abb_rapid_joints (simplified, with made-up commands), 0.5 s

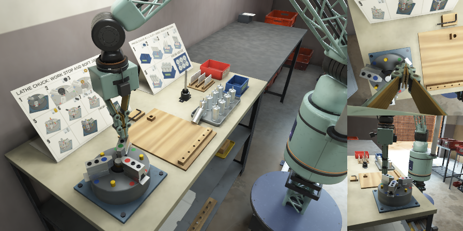R joints -50 44 82 0 54 66, 608 680 159, 0 0 -100, -28 -96 0, 0. Torso joints 92. Base. Camera 94 1133 701, 45 -67 -58, -83 -56 1
MoveAbsJ [-49.6,44.1,81.6,-0.2,54.4,66.0], v10, fine, tool0;
g_MoveTo 0.0;
Set_torso [92.1];
Set_base [0.0,0.0,0.0];

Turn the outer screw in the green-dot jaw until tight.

MoveAbsJ [-49.2,44.5,81.2,-0.1,54.5,66.5], v20, fine, tool0;
g_MoveTo 18.0;
Set_base [0.0,-0.1,0.0];
